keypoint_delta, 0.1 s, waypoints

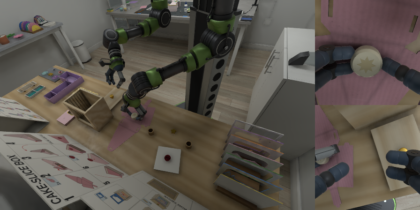R -276 464 576, -26 86 -44, -73 13 68, 46, tips 0 -32 130, 12 31 131, -12 31 131. L -182 585 456, -7 99 -14, -90 0 43, 31, tips 0 24 129, 12 -24 130, -12 -23 130. Base. Camera 593, -8 74 67, 99 10 0

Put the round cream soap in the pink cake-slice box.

R501499501500500500500500500t500500501i500500500m500500500 L500504500513501494487501507t500496499i500505498m500504499 B500500500
